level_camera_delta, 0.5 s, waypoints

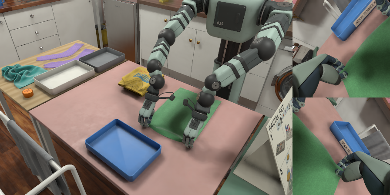R 11 722 775, 3 100 4, -55 5 -83, 4, tips 13 35 102, 18 51 104, 3 51 104, -10 49 102. L 181 723 663, 3 100 5, 56 -5 83, 4, tips 13 -34 102, 18 -50 104, 3 -52 104, -11 -50 102. Base. Camera 1534, 0 59 81, 100 0 0

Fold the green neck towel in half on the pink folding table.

R502502504501500500496t501506498i499494498m501497499r500498500 L502501503500500500496t500493498i500505499m500502499r500503500 B500500500
